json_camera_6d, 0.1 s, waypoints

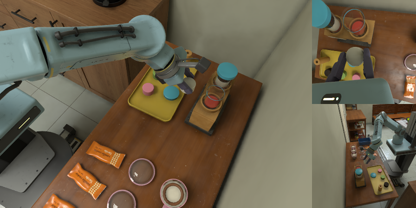R 88 -43 579, 60 51 62, -18 84 -51, 41. Camera 661, 3 -50 -87
{"arm": {"position": [0.088, -0.043, 0.579], "rotation": [0.783, -0.190, -0.593, -0.181, 0.842, -0.509], "gripper": 0.041}}

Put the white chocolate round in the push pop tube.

{"arm": {"position": [0.116, -0.056, 0.543], "rotation": [0.772, -0.163, -0.615, -0.228, 0.831, -0.507], "gripper": 0.036}}
